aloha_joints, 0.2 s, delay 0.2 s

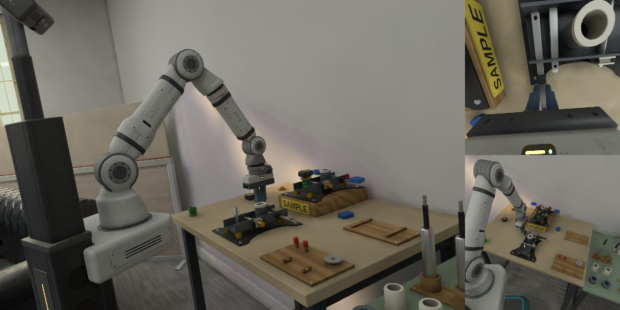R joints 23 38 112 0 30 -90, 514 -193 41, 0 0 -100, -92 39 0, 11. Torso joints 544. Base. Camera -552 -961 417, 77 63 -13, 61 -78 -14
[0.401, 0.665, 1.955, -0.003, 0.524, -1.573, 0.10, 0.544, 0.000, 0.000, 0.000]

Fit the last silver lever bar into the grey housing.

[0.416, 0.663, 1.956, -0.010, 0.524, -1.581, 0.00, 0.545, 0.000, 0.000, 0.000]
